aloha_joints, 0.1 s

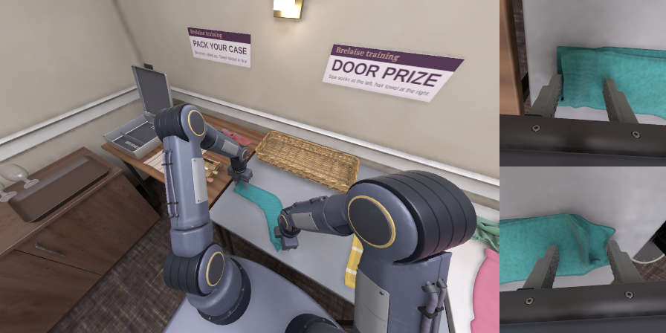R joints -55 51 -15 118 -8 23 107, 312 38 826, 4 3 -100, -83 -56 -5, 56. L joints 17 38 -1 99 -24 40 2, 461 322 826, 0 -5 -100, 2 -100 5, 48. Torso joints 505. Base. Camera 42 40 1518, 59 33 -74, 49 -87 0
[0.290, 0.658, -0.020, 1.734, -0.427, 0.706, 0.032, 0.44, -0.952, 0.888, -0.264, 2.064, -0.139, 0.401, 1.870, 0.51, 0.505, 0.000, 0.000, 0.000]

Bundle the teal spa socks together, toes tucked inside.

[0.339, 0.672, -0.004, 1.730, -0.411, 0.684, -0.013, 0.44, -0.963, 0.910, -0.271, 2.088, -0.137, 0.347, 1.880, 0.51, 0.505, 0.000, 0.000, 0.000]
